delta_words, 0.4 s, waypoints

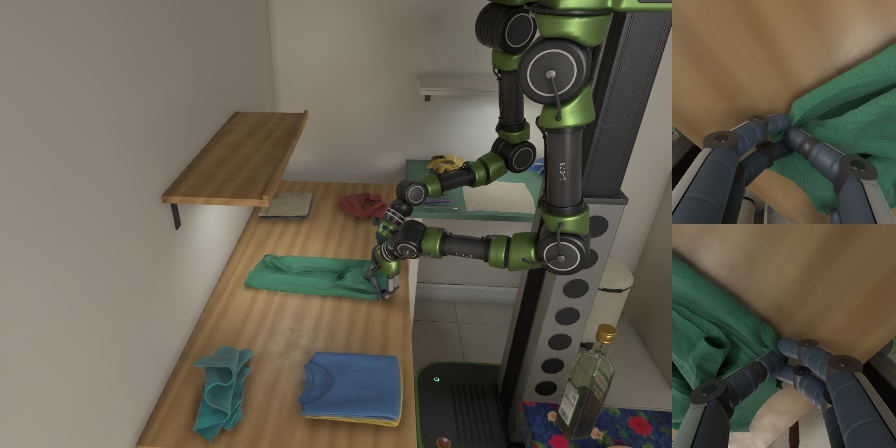R 145 873 1241, -5 100 -4, 81 7 58, 0, tips 0 -9 144, 12 3 147, -12 -3 144. L 121 873 1097, -5 100 5, -69 -7 72, 0, tips 0 8 144, 12 -4 146, -12 3 143. Base. Camera 891, 0 51 86, 100 1 0

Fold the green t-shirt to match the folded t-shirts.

R right 10 up 19 away 3 tipaway 1 ccw 1 tipright 3t500521488i500481489m500489493 L right 12 up 19 near 1 tipnear 1 cw 1 tipright 3t500479489i500519489m500512493 B500500500
